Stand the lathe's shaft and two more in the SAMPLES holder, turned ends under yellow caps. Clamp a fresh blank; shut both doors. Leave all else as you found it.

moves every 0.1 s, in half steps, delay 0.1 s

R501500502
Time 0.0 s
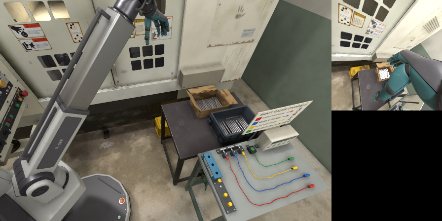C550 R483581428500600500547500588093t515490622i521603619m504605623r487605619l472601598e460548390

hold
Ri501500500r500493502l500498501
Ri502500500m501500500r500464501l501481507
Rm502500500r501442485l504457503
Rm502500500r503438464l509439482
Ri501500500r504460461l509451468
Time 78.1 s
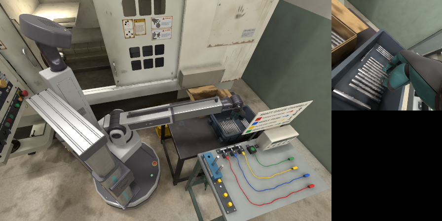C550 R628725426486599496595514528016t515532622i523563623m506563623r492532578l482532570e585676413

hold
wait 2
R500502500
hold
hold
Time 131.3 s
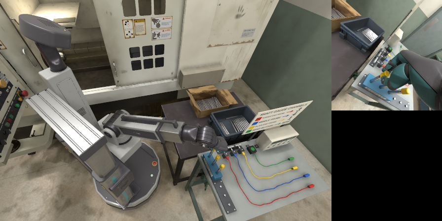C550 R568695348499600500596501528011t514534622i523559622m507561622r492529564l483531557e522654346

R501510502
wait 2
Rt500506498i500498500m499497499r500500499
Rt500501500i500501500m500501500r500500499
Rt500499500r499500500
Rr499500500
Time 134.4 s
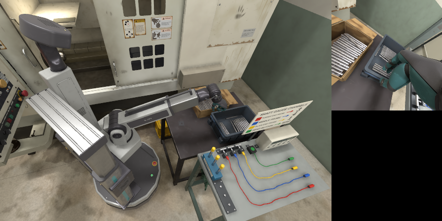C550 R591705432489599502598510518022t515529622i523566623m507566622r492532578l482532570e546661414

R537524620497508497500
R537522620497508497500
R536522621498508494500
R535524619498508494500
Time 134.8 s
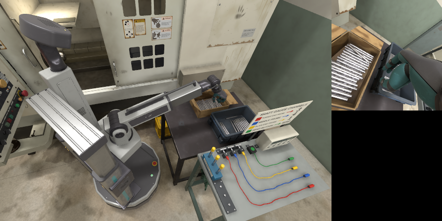C550 R599710459491600501599509513022t515529622i523566623m507566622r492532578l482532570e554664438

R534522615498506494500
R532522607498506492500
R525516587500506494500
R517512558501504496500
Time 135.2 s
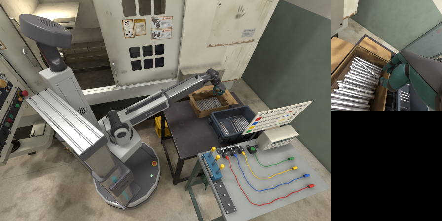C550 R606715483495600500600505507022t515529622i523566623m507566622r492532578l482532570e559669463

R510506530
R503502512
hold
hold
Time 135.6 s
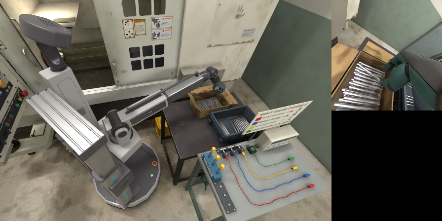C550 R607716489496600500600504506022t515529622i523566623m507566622r492532578l482532570e561671470

hold
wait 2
R501500498
hold
hold
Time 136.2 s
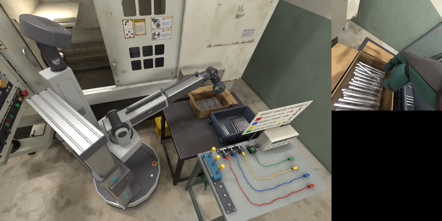C550 R607716488497600500600503506022t515529622i523566623m507566622r492532578l482532570e561671470

hold
R507508502t500502500i500498500m500498501
R514522505500502500500t500504499i500496499m500499500
R526542506499504498500t501510497i500493499m500496499r500499497l501500498
R535558507499504498500t500501500i500499500m500499500r499500500l501500500
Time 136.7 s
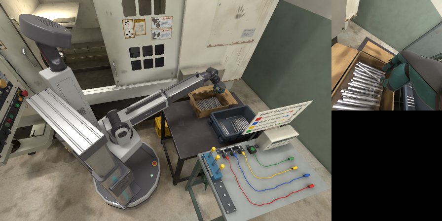C550 R609718489497600500600503506019t515531622i523564623m507565623r492532578l482532570e562672471

R535568509500504500500l500500501
R527576508m500500501r500500501
R515574502
R504568501499500498500
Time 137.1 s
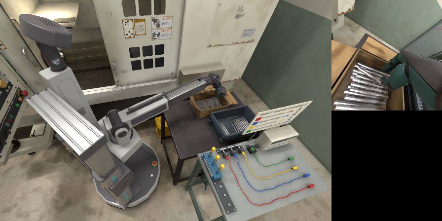C550 R616733491497600500600503503016t515533622i523563623m507564623r491531578l481532570e569685473

R500552500
R500534500
R500516500
hold
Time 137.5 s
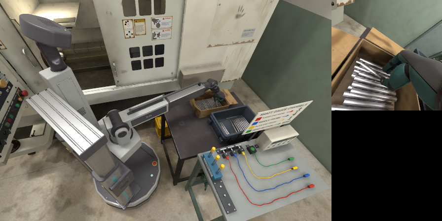C550 R616744491497600500600503503016t515532622i523563623m507563623r492531578l481532571e569695473

hold
hold
R500510500
R499522498
R500526500
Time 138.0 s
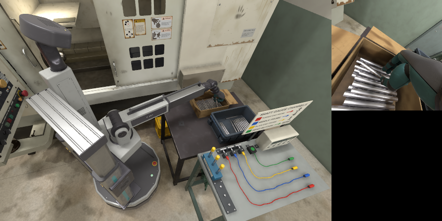C550 R616746491497600500600503503016t515532622i523563623m507563623r492531578l481532571e569696473

R502524499
R502518501
R502512501
R502510501
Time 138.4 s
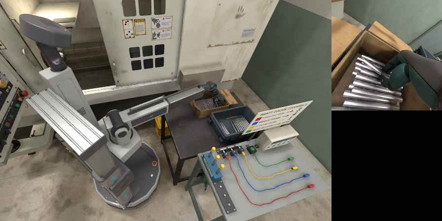C550 R617751491497600500600503503016t515532622i523563623m507563623r492531578l481532571e569701473

R502514499i501501500
R500514500501502502500i501502500
Ri501504501
hold
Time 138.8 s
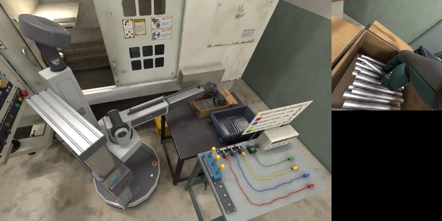C550 R617751491498600501600502502016t515532622i523560622m507564623r492531578l481532571e569702473

Ri501507501
hold
Rt500502500i501504501
Rt500505500i500502500
